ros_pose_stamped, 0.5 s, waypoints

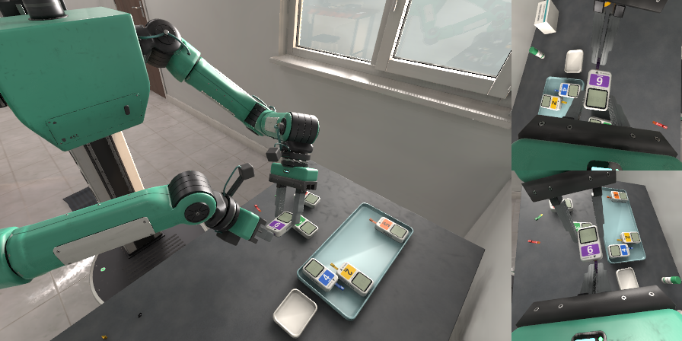R 654 118 118, 28 58 -77, 94 0 33, 5. L 648 200 110, 30 -49 -82, -94 0 -34, 44. Camera 902 -141 589, -57 53 -63, 70 72 -2
right_pose: {position: {x: 0.6540, y: 0.1183, z: 0.1177}, orientation: {x: -0.630, y: -0.699, z: -0.325, w: 0.096}}
right_gripper: {position: 0.0052}
left_pose: {position: {x: 0.6485, y: 0.1999, z: 0.1099}, orientation: {x: 0.642, y: -0.706, z: 0.295, w: 0.056}}
left_gripper: {position: 0.0440}

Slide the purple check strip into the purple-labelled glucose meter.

right_pose: {position: {x: 0.6541, y: 0.1272, z: 0.1175}, orientation: {x: -0.630, y: -0.699, z: -0.326, w: 0.097}}
right_gripper: {position: 0.0000}
left_pose: {position: {x: 0.6484, y: 0.1994, z: 0.1099}, orientation: {x: 0.641, y: -0.706, z: 0.295, w: 0.056}}
left_gripper: {position: 0.0302}
